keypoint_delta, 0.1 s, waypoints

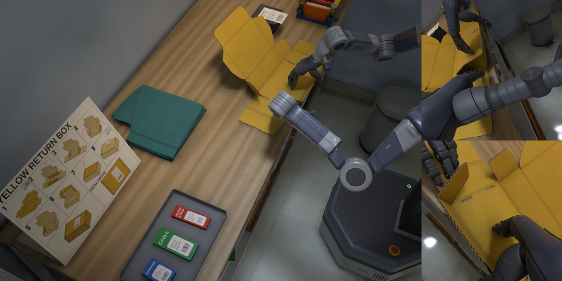R 366 1177 1172, 24 97 -5, -95 24 20, 96, tips 15 -7 124, 21 104 125, 4 105 126, -13 107 122, -28 105 102. L 252 1172 956, -3 100 -9, -29 -9 -95, 96, tips 122 -1 31, 25 -136 105, 6 -151 104, -16 -137 105, -33 -115 94. Base. Camera 2008, -1 79 61, 100 1 0

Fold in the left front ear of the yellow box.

R498526503520481494527505491t500496500i500501499m502511500r500499500l500499501 L489497519489500506508498500t500501499i500500500m495496496r500500500 B500500500
